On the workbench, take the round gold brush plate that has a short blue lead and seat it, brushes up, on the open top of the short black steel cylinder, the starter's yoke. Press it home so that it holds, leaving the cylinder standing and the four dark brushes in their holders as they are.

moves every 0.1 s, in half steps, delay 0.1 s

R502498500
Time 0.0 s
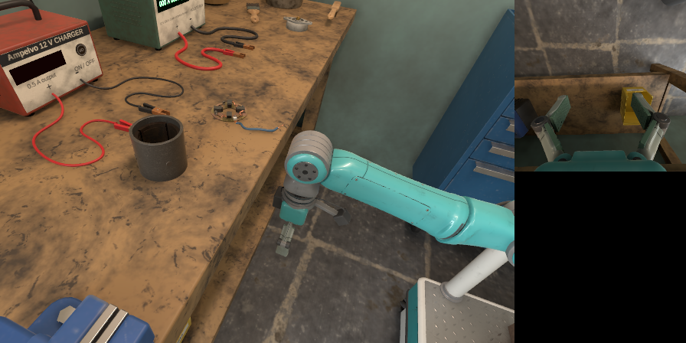C544 R533638343500600500463500407096

R502492498502500506500
R504484498504500514500
R508470498507500522500
R510454498509500530500
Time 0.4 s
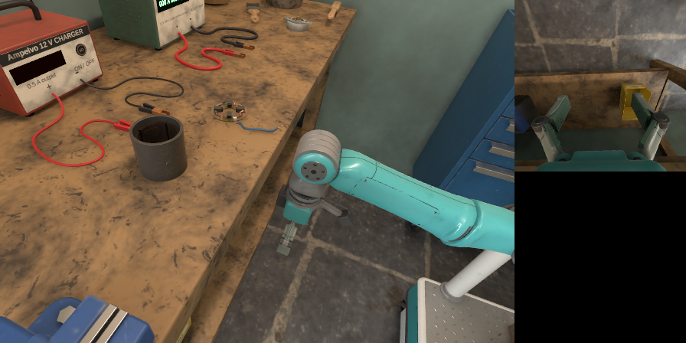C544 R533635343493600502463499407096

R512434496509500534500
R514416496509498534500
R512404500511494530500
R510398502511490528500
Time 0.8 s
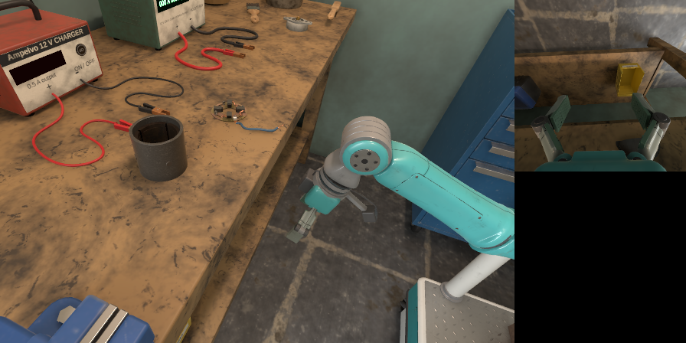C544 R536620342469595509465497407096

R506396506511486522500
R502396512510486516500
R496396518508486510500
R489398522508488504500
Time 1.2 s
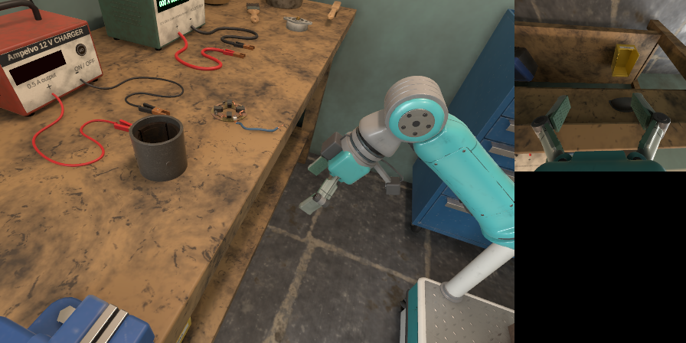C544 R536600344454588512473499404096

R479402527506488498500
R471408535504486494500
R463416543504486492500
R453426551502486490500
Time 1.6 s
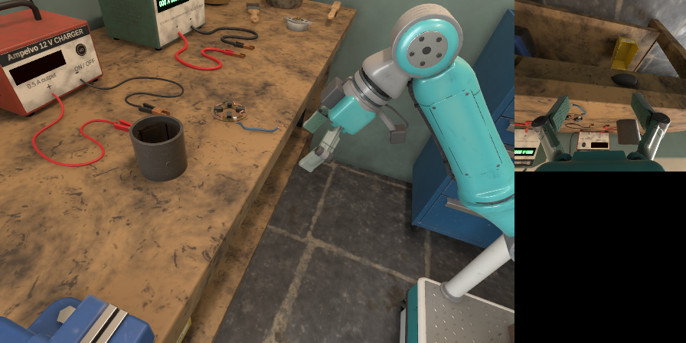C544 R531577351454588511484504401096

R444440556500486488500
R438454562498486486500
R432470564496486486500
R428486566496486486500
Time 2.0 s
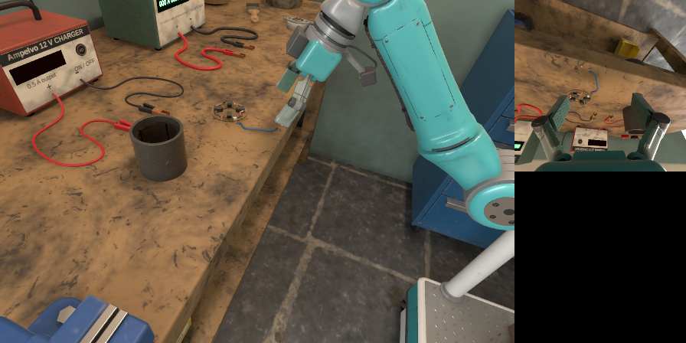C544 R518565364462592506496505400096

R434500562494488486500
R442508556494490488500
R455512545496494490500
R467514533496498492500
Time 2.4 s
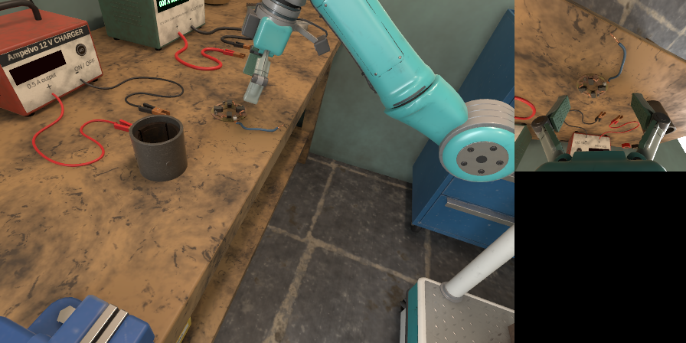C544 R503566378472596498505500400096

R481510519498500496500
R494504506
hold
hold
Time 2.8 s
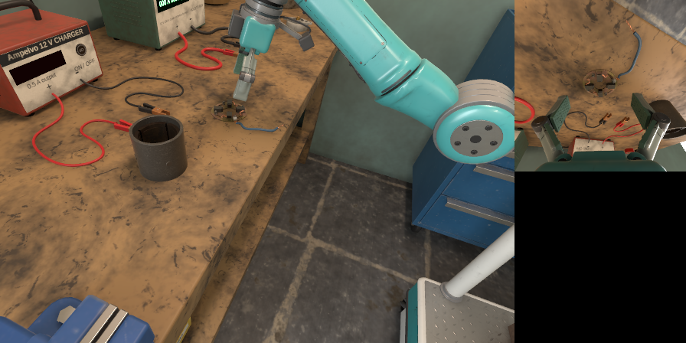C544 R500568381475597497506498400096

R502498498500500500500
hold
R498502500500500500484
R488522500
R482538498
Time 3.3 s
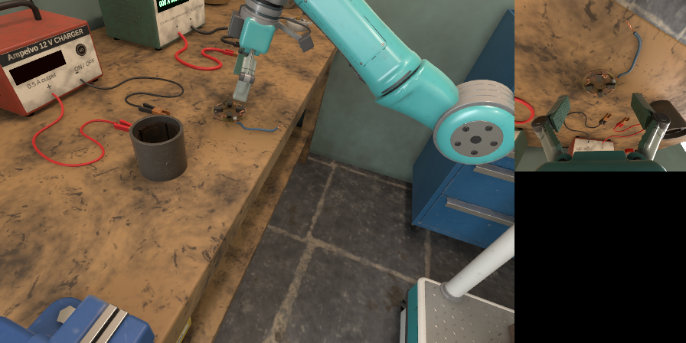C544 R500568381475597497506498400096

R484540498
R488532500
R492522500
R498512498
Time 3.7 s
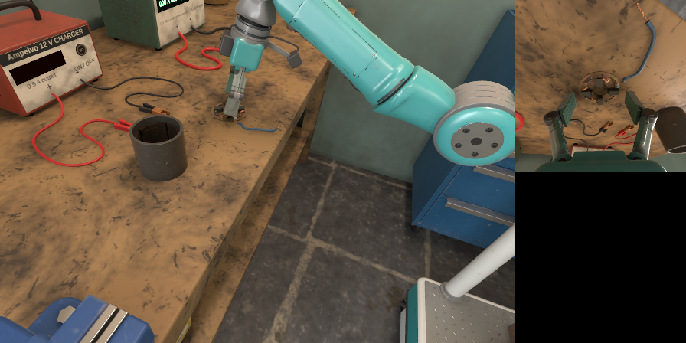C544 R495577381476597497506498400080

R500504498
hold
R502496500
R502496500500500500472
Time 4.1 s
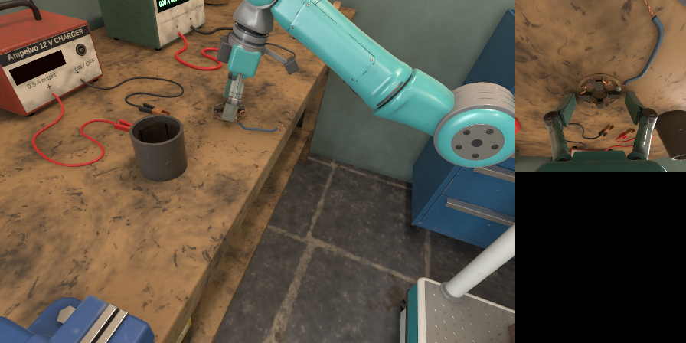C544 R495579381476597497506498400080

hold
hold
hold
hold
hold
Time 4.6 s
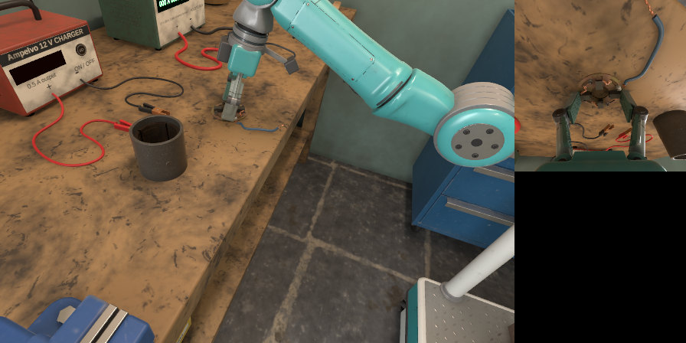C544 R495579381476597497506498400065

hold
hold
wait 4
R504496500
R504494500
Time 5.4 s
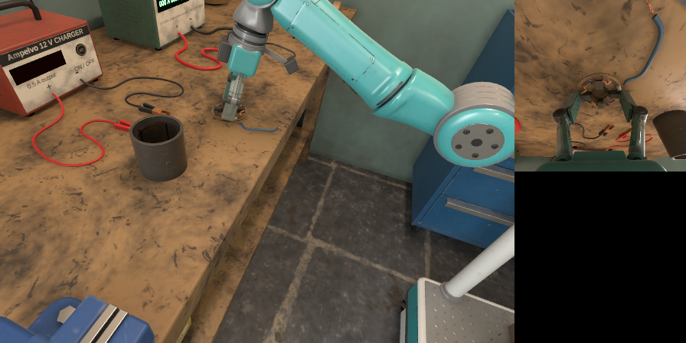C544 R495579381476597497506498400065

hold
hold
R502492498
R500476494
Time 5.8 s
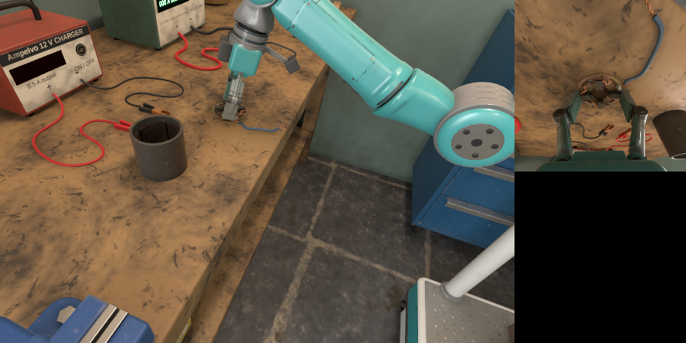C544 R495579381476597497506498400065

R494456486
R483440468
R473432449
R466434435500500502500
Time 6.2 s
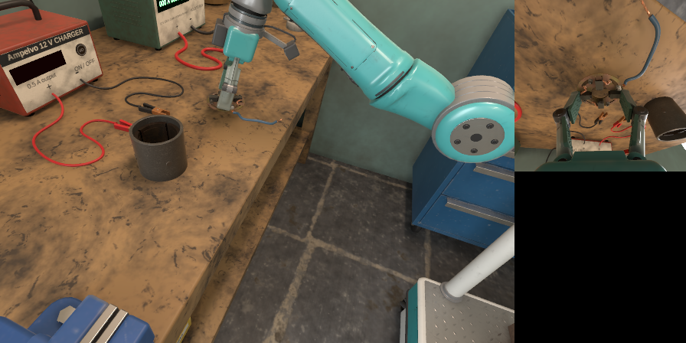C544 R492569376476597497506498400065

R462444427
R460454421502500500500
R458462419502500500500
R456470417
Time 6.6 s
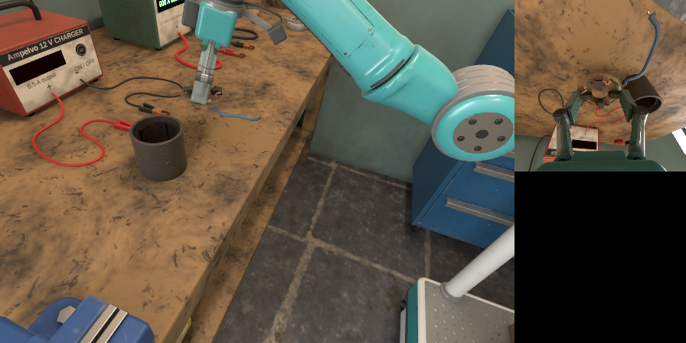C544 R483558360475597498506499400065

R456476419500500502500
R462484427
R470492437
R477500453
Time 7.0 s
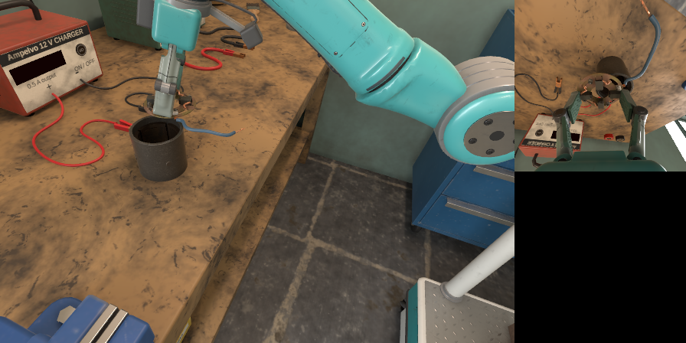C544 R474554343475597498505500400065

R483502468
R492502484
hold
hold
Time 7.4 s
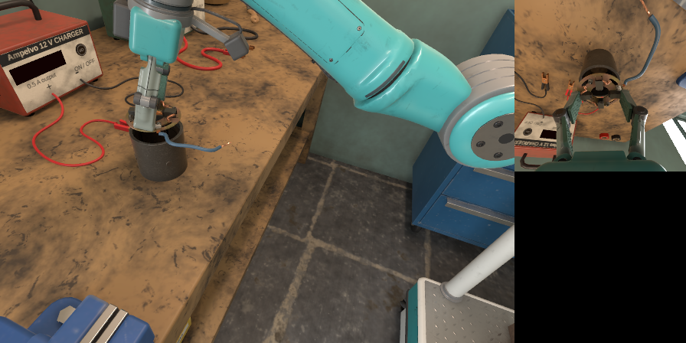C544 R471555337474597498505500400065

hold
hold
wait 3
R504508504
R502520504502500500500
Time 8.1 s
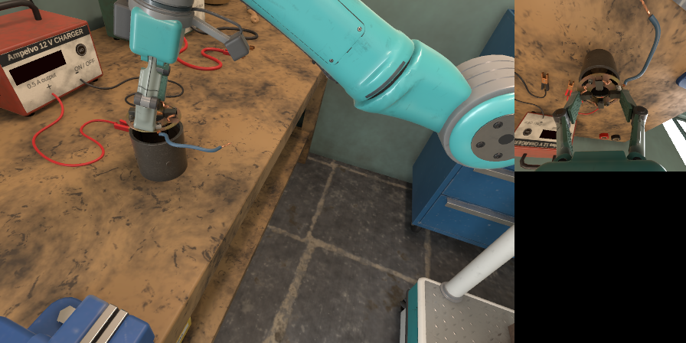C544 R471555337474597498506500400065

R502522502
R502514498
R502508500
R502508502
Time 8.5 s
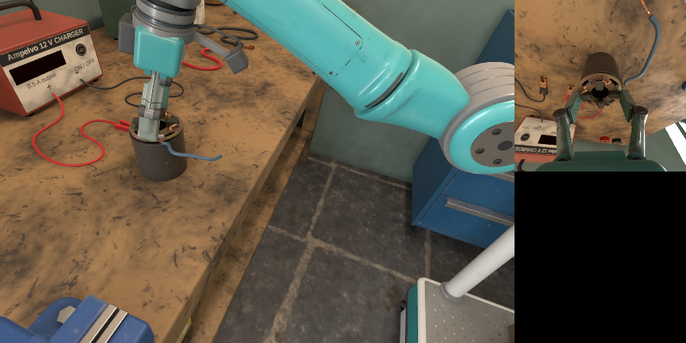C544 R471560337474597499506500400065

R502516500
R502526500
R502538500
R504546502
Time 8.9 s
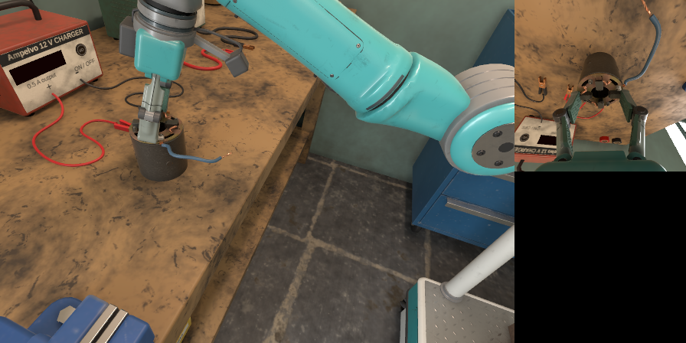C544 R471560337474597499506500400065

R504544502
R504546502
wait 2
R504522502
R504502502500500496514
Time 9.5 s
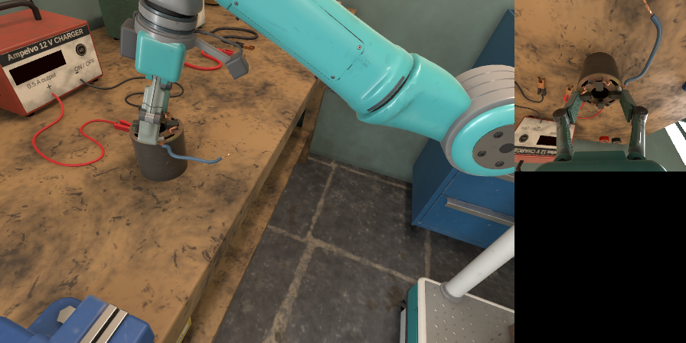C544 R471561337473596498506500400065

R504498502
hold
hold
hold
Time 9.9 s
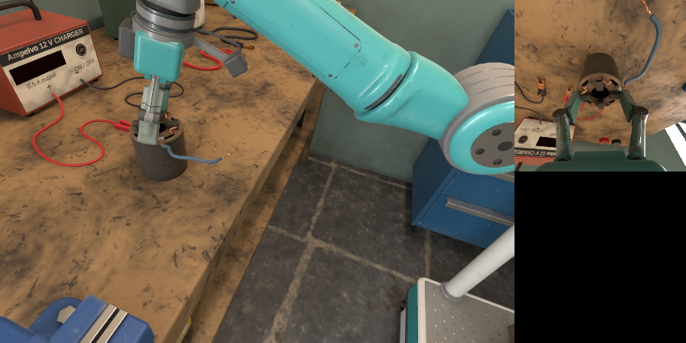C544 R470561337475597498506500400065

hold
R502492498500500502517
R504478500
R508458500
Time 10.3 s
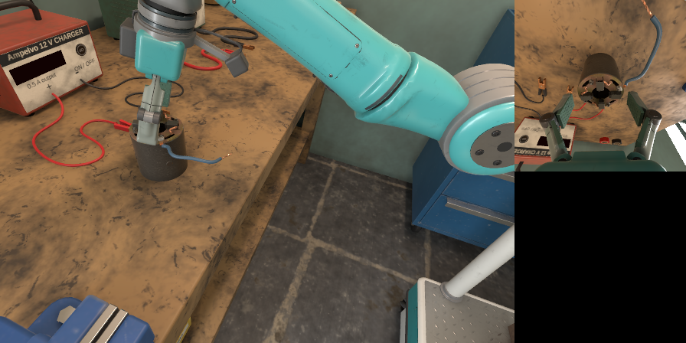C544 R471560337474597499506500400093

R510436500
R512422500
R512428500
R508444500
